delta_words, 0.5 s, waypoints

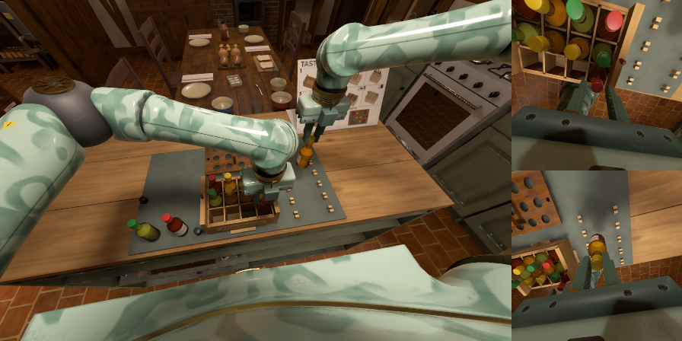R 156 342 354, -1 100 0, 99 1 16, 20. L 25 418 204, -1 100 -1, 99 1 16, 34. Base. Camera 572, 0 82 57, 100 0 0

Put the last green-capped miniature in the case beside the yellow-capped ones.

R left 79 up 55 near 68 tipaway 0 close 20 L left 84 up 20 near 15 tipaway 0 B500500500
